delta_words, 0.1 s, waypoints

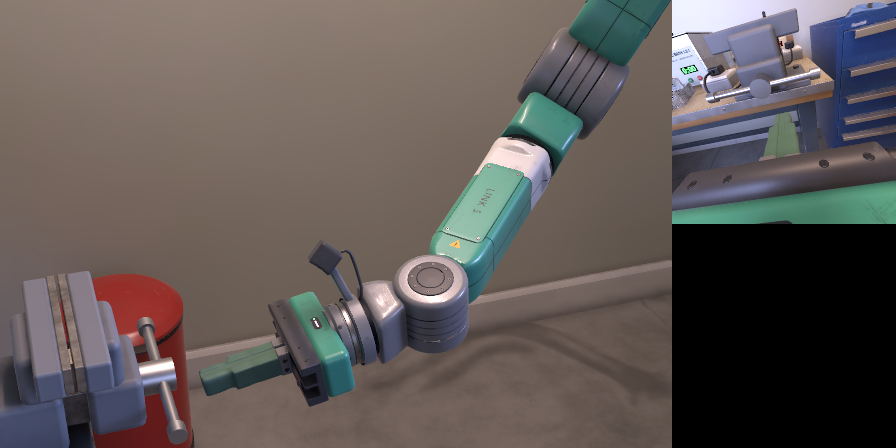R -111 621 779, -93 17 -32, -32 0 95, 0. Camera 1512, 0 50 87, 100 -1 0

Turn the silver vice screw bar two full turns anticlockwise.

R left 28 down 2 near 1 open 1
